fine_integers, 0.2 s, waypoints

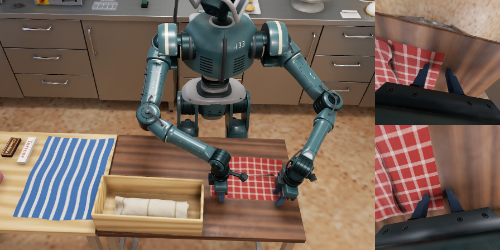R 501 -23 17, 0 10 -100, 100 -10 -1, 42. L 529 190 17, -4 -21 -98, 99 -10 -2, 42. Base. Camera 1245 -200 1171, -69 4 -72, 5 100 1
50103,-2331,1694,-22701,-20582,-954,4248,52944,18969,1686,22230,20140,-2596,4196,0,0,0

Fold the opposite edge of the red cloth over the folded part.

50103,-2332,1394,-22704,-20573,-956,4248,52866,18906,1386,22227,20135,-2594,4195,18,-1,-1
